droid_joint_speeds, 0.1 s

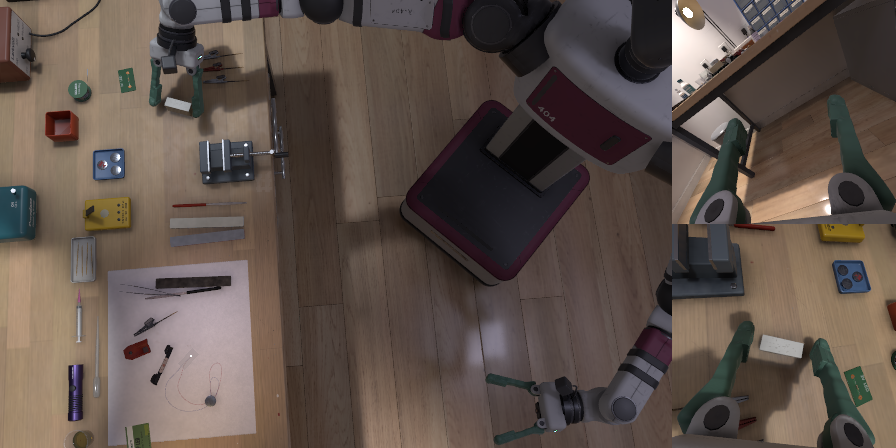R joints 37 69 40 88 -80 -60, 491 -604 791, 60 27 -75, 42 -91 0, 71. L joints 12 32 75 116 -52 74, 531 246 661, 67 -73 -9, -72 -62 -31, 100. Torso joints 561. Camera 632 -77 1822, -15 -13 -98, -65 76 0

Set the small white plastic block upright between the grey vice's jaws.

[0.00, 0.00, 0.00, 0.00, 0.00, 0.00, 0.57, 0.00, 0.00, 0.00, 0.00, 0.00, 0.00, 0.00, 0.000]
